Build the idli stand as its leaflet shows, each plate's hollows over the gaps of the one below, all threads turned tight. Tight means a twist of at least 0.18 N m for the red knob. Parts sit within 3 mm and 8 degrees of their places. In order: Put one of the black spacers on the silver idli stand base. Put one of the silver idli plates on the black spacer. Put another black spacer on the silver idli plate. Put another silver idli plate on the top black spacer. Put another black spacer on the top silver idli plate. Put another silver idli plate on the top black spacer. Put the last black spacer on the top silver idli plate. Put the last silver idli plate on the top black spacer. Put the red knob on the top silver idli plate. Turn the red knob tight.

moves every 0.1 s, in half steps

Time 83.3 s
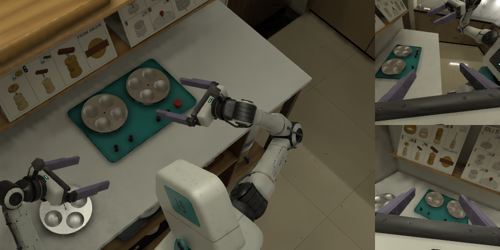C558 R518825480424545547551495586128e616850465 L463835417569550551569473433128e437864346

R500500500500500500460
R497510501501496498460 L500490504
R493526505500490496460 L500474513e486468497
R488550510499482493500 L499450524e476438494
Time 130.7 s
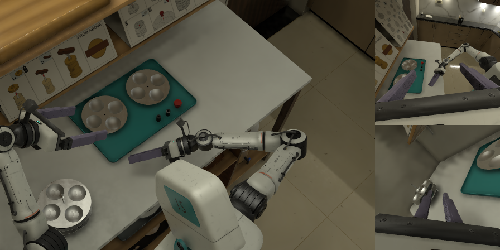C558 R489896461406529482512577562032e622857459 L462796435569550551569473433128e442814353

R536504573531486489500
R538502574532484490500
R539506572531484489500
R539506572531486489500
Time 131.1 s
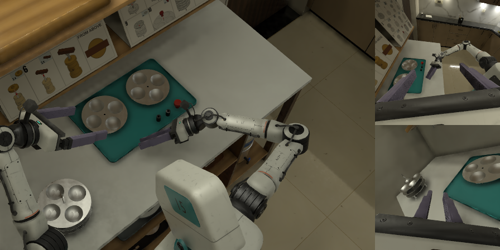C558 R497897478411541479509559580032e622850461 L462796435569550551569473433128e442814353

R536504573531486489500
R536504573531484489500
R539506572531484489500
R538504574532486490500
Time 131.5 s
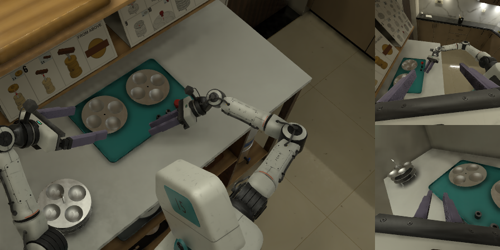C558 R505898494417553480502538592032e620852462 L462796435569550551569473433128e442814353

R536506573532486490500
R536508573531486489500
R535518571531486489500
R531528569531484489500
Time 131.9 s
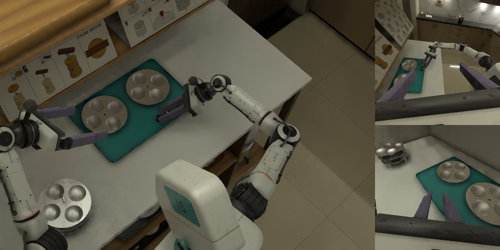C558 R513901510424563485493515599032e616856464 L462796435569550551569473433128e442814353

R525536563528486490500
R518542552525488491500
R506544531517494493500
R495538513508498498500
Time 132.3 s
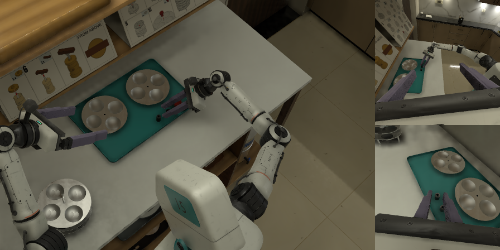C558 R516910519429569489486501599032e609862466 L462796435569550551569473433128e442814353

R494522503
hold
hold
hold
R492508498
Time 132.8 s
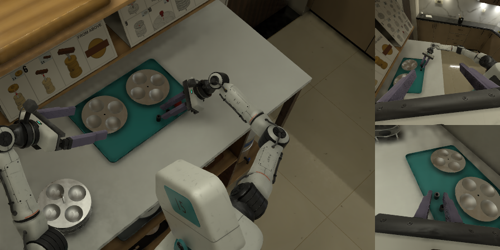C558 R516911520429569490486500599032e608863466 L462796435569550551569473433128e442814353

R486516497
R481520497
R480522499
R483524498
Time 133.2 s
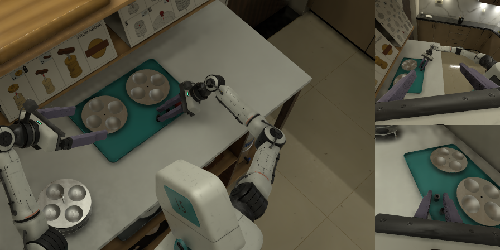C558 R512916519429569489486500599032e605866466 L462796435569550551569473433128e442814353

R488520498501500498500
hold
hold
hold
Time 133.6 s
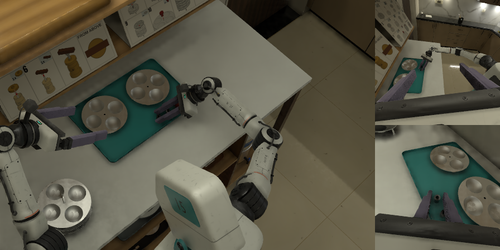C558 R510918519429570490486500599032e604867466 L462796435569550551569473433128e442814353

R500502500500500500468
hold
R500500500
hold
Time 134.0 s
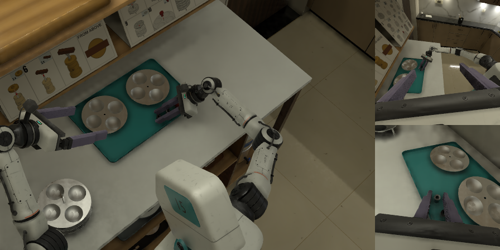C558 R510918519429570490486500599022e604867466 L462796435569550551569473433128e442814353

hold
hold
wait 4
R500484500
R497464496500502500500
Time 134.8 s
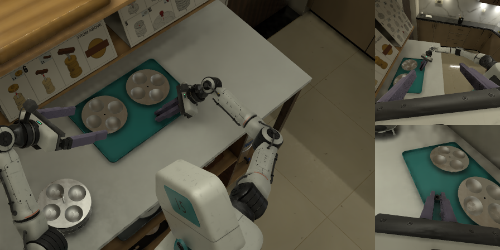C558 R510917519429570490486500599016e604867466 L462796435569550551569473433128e442814353

R485444481
R473436465500502500500
R458444446
R446460431499504502500
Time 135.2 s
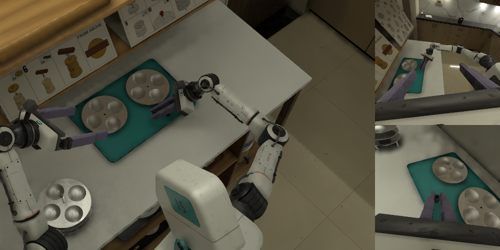C558 R505905511429570491488500599016e607861466 L462796435569550551569473433128e442814353

R440468425499504502500
R442470426499504502500
R440470425499504502500
R441470423500504500500
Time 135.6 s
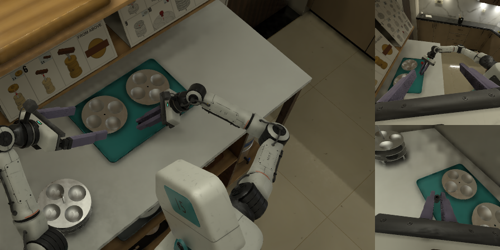C558 R491898495429570494491500600016e607861467 L462796435569550551569473433128e442814353

R440470425500504500500
R440470425499504502500
R440470425497506501500
R441470423
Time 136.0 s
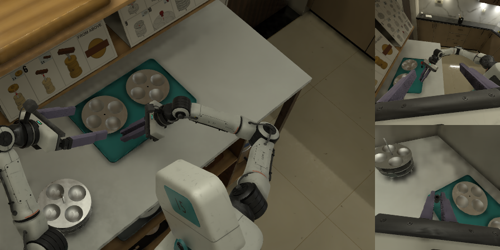C558 R478891478428570496495500600016e598864469 L462796435569550551569473433128e442814353

R440470425500504500500
R442472426500504500500
R443472424500506500500
R441470423
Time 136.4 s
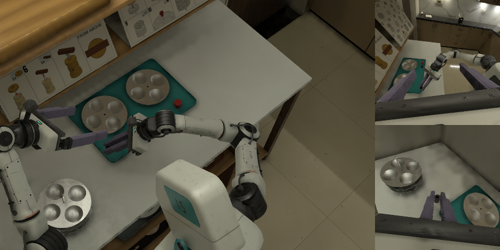C558 R465885461428570499499500600016e582868471 L462796435569551551569473433128e442814353

R440470425500504500500
R440470425500506500500
R440470425
R441472423499504502500
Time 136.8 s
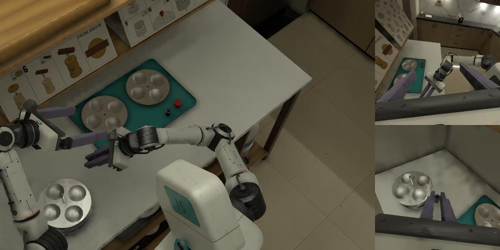C558 R452878445429570502502500600016e560868469 L462796435569551551569473433128e442814353

R441476423499504502500
R440482425500504500500
R443494429500504500500
R449508434500504500500
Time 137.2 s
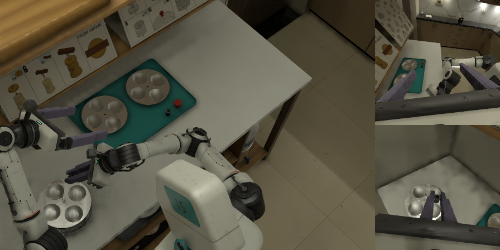C558 R439875428429570504505500600016e540866462 L462796435569550551569473433128e442814353

R463518451
R477522470
R491516486499500502500
hold
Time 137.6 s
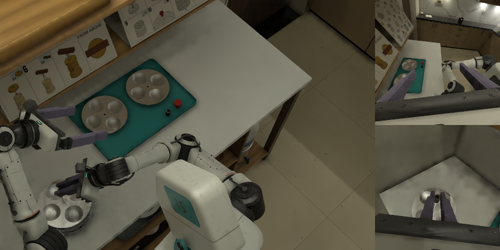C558 R433878420429570505507500600016e534868457 L462796435569550551569473433128e442814353

hold
hold
hold
R500500500501502498500
R501502498
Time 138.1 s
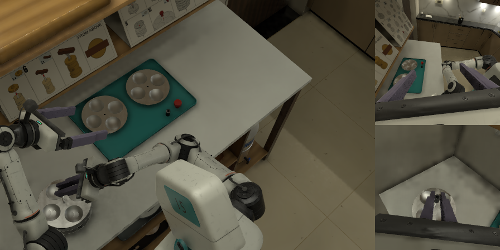C558 R433878420429570505507500600016e534867457 L462796435569550551569473433128e442814353

R501508498
R502514501
R500520500
R500528500
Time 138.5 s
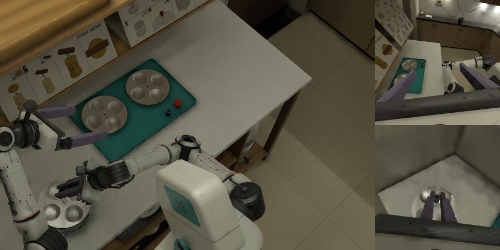C558 R433882420429570505507500600016e534869457 L462796435569550551569473433128e442814353

R500536500
R500546500
R500554500
R500550500
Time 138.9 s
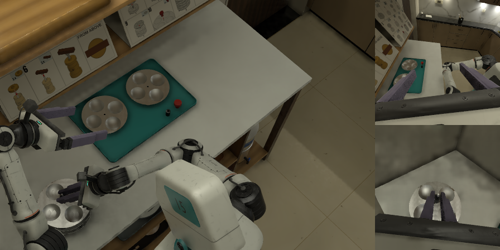C558 R433893420429570506507500600016e537874456 L462796435569550551569473433128e442814353

R502540501500500500516
R502524501
hold
hold
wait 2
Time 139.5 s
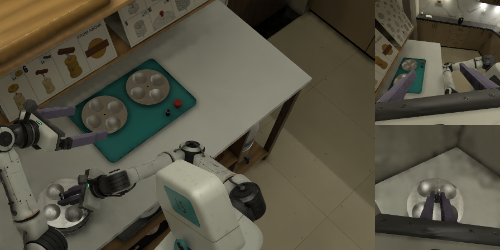C558 R433897420429570505507500600016e540877456 L462796435569550551569473433128e442814353

hold
hold
hold
hold
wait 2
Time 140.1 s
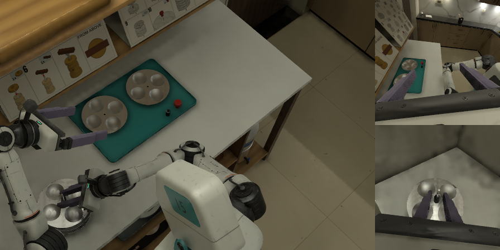C558 R433897420429570505507500600032e539877456 L462796435569550551569473433128e442814353

R514490499
R531480501498500499484
R551474518495506502500
R565476539490512502500
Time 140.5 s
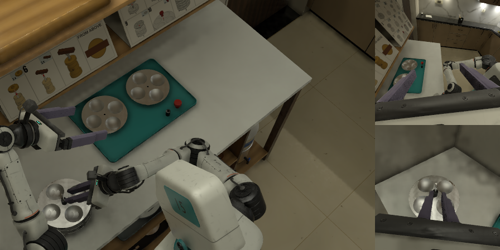C558 R442892423429570506510503599016e544876458 L462796435569550551569473433128e442814353

R567490561485518503500
R563502578480524503500
R558508587478526502500
R555508588478526502500
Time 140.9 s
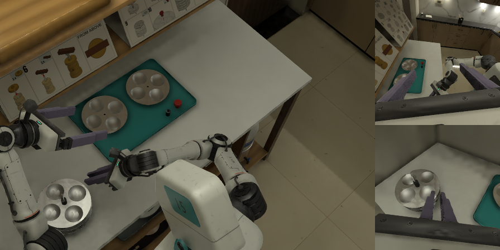C558 R456892440428569508527518595016e562878464 L462796435569550551569473433128e442814353

R556508586478526504500
R558510587478526504500
R558510587480526503500
R558508587480526503500
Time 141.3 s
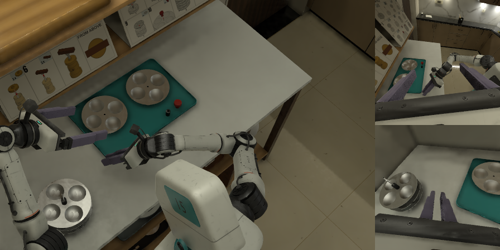C558 R468894459428568511544534583016e583876467 L462796435569550551569473433128e442814353

R558508587478526502500
R558508587478526502500
R556508586480526503500
R556510586479526505500
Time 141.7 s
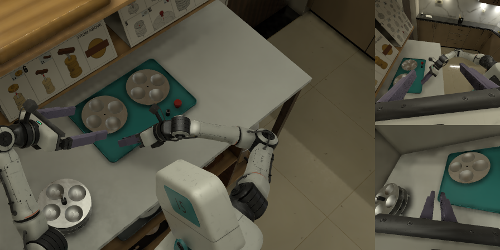C558 R481896478428568514558548566016e600870466 L462796435569550551569473433128e442814353

R558510587478526504500
R558508587478526502500
R558508587480526503500
R558510587480526503500
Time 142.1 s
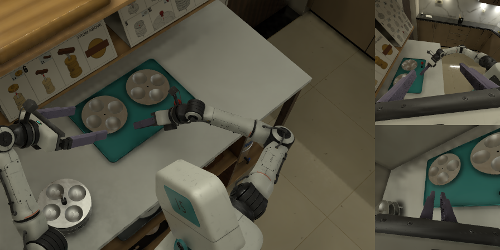C558 R494898498429569516567559545016e612861464 L462796435569550551569473433128e442814353

R558508587478526502500
R556508586478526502500
R559510585480526503500
R559508585480526503500
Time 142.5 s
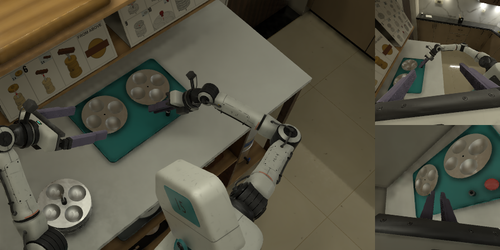C558 R507900517431570519572566520016e616857463 L462796435569550551569473433128e442814353

R558510587478526502500
R556510586478526504500
R554518585479528505500
R553528584480528503500
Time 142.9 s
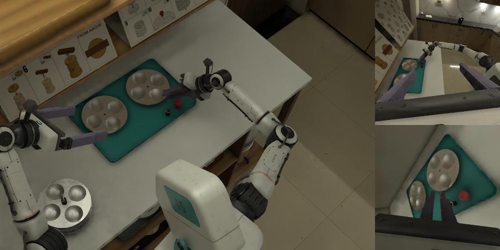C558 R519903536432571520571570494016e613859464 L462796435569550551569473433128e442814353

R543540573481524501500
R531548562484520501500
R513548539491514500500
R500540518
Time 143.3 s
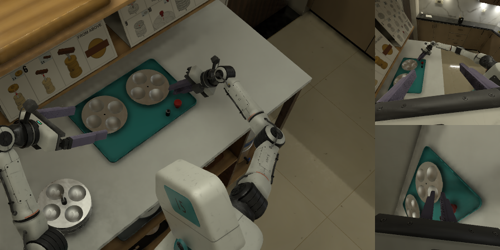C558 R525913547434572521569569478016e605865467 L462796435569550551569473433128e442814353

R496524507
hold
hold
hold
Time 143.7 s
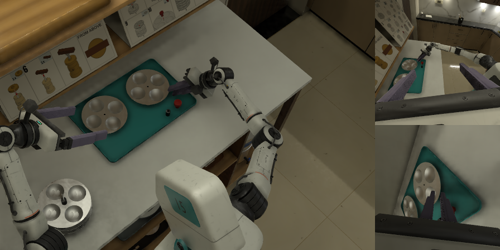C558 R524914548434572522569569478016e603866467 L462796435569550551569473433128e442814353

R495510504
R488520510499500502500
R485524508
R488522505
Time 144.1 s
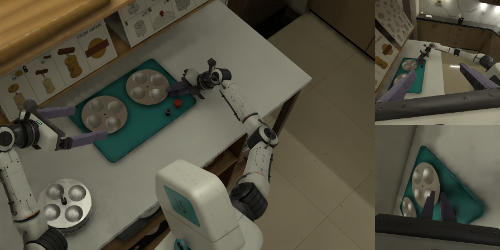C558 R522918549434572521568570478016e600868467 L462796435569550551569473433128e442814353

R494518503
R499514502
hold
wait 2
R500500500
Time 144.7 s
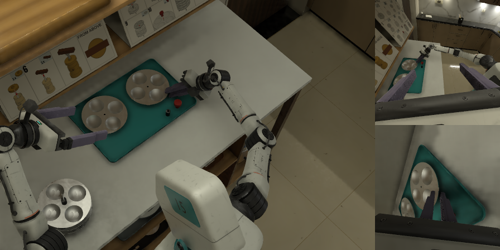C558 R521920550433571521568570478016e598869467 L462796435569550551569473433128e442814353

R500496500
R497496501
R492498502
R478500507
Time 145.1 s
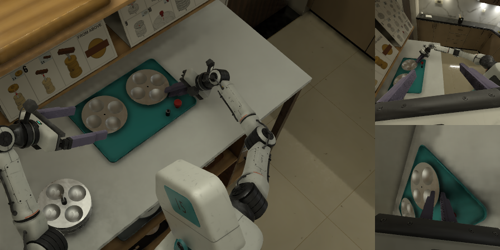C558 R520920550434572521568570478016e597869467 L462796435569550551569473433128e442814353

R467500512
R464500513
R470498509
R481498506
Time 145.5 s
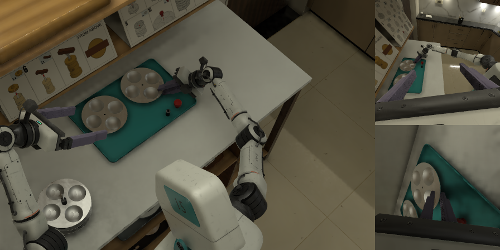C558 R514920552434572521568570478016e589869469 L462796435569550551569473433128e442814353

R489500503502500505500
R494498503505500516500
R495496502507500524500
R493496501508500527500
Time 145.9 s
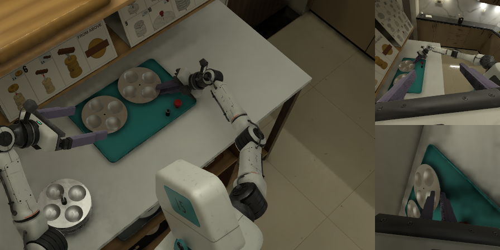C558 R512919553427564523561577480016e591872468 L462796435569550551569473433128e442814353

R489494503508500527500
R488496505507500524500
R488494505508500520500
R490488502505500516500
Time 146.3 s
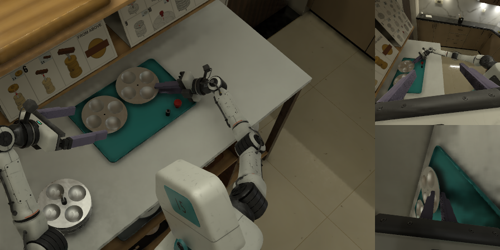C558 R509918553416548526546588485016e590877465 L462796435569550551569473433128e442814353

R495480502504502514500
R496476503503502511500
R496476503502500508500
R495474502502500508500
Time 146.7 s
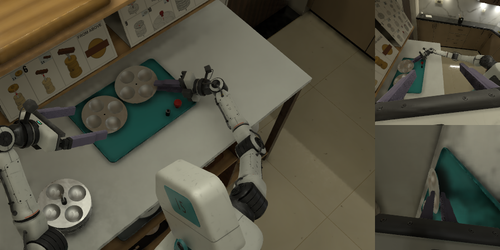C558 R508914554413540528538592487016e591878464 L462796435569550551569473433128e442814353

R495478502502500505500
R497488501
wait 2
R500500500500500500484
hold
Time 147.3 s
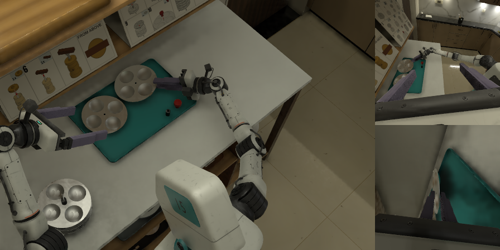C558 R508911554412538528536593488016e591878464 L462796435569550551569473433128e442814353

hold
hold
hold
hold
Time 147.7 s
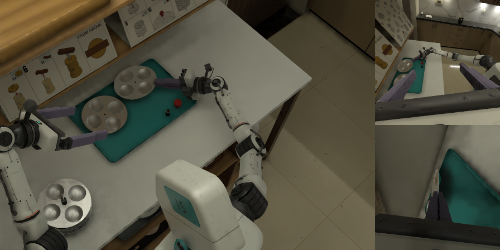C558 R508910554412537529535593488002e591878464 L462796435569550551569473433128e442814353

hold
hold
hold
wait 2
R500504500
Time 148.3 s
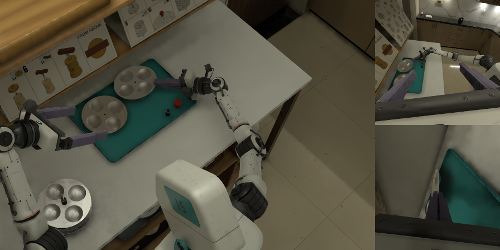C558 R508910554412537529535593488002e591878464 L462796435569550551569473433128e442814353

hold
hold
hold
R500490500502500505500
R503476499504500514500
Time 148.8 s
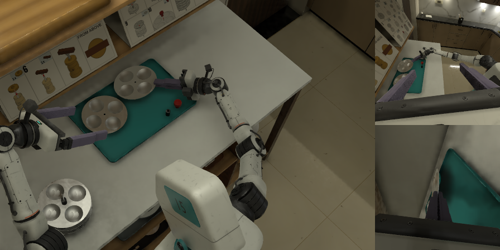C558 R508910554411535529533594489002e592879464 L462796435569550551569473433128e442814353

R508458498508500520500
R509438496510500528500
R509428491511498535500
R505430482511496535500
